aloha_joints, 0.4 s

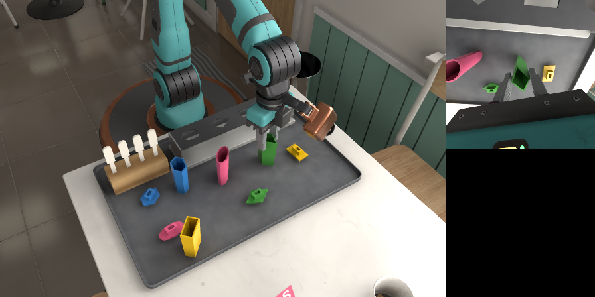R joints 5 -3 118 0 65 -17, 591 -42 81, 0 0 -100, -21 98 0, 35. Camera 1082 -497 770, -56 38 -73, 57 82 -2
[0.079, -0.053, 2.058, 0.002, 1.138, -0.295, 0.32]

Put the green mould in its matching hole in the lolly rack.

[0.090, -0.082, 2.043, 0.004, 1.178, -0.469, 0.27]
